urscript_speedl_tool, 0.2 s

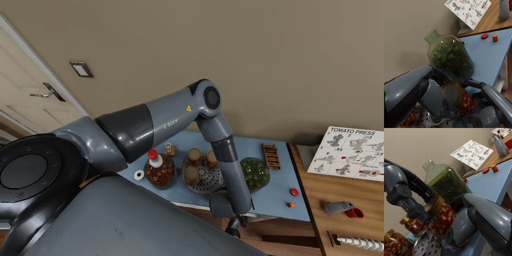R 175 773 142, -40 22 89, 91 0 41, 70, tips 18 4 124, 28 91 124, 6 91 124, -14 43 57. L 172 708 148, 0 100 0, -58 0 -81, 65, tips 17 -7 124, 27 -88 125, 6 -88 125, -14 -43 56. Base. Head 25 53. Camera 833, 0 80 60, 100 0 0

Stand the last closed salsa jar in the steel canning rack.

speedl(in_tool([0.000, 0.000, 0.000, 0.00, 0.00, 0.00]), a=5) # right
rq_move(104) # right
set_thumb([-0.015, -0.189, 0.035]) # right
set_index([0.005, 0.089, 0.003]) # right
set_middle([0.000, 0.088, 0.014]) # right
set_ring([0.000, 0.000, 0.000]) # right
speedl(in_tool([0.000, 0.000, 0.000, 0.00, 0.00, 0.00]), a=5) # left
rq_move(122) # left
set_thumb([0.000, 0.000, 0.000]) # left
set_index([0.000, 0.000, 0.000]) # left
set_middle([0.000, 0.000, 0.000]) # left
set_ring([0.000, 0.000, 0.000]) # left
set_base([0.000, 0.000, 0.00])
set_head([0.00, 0.00])
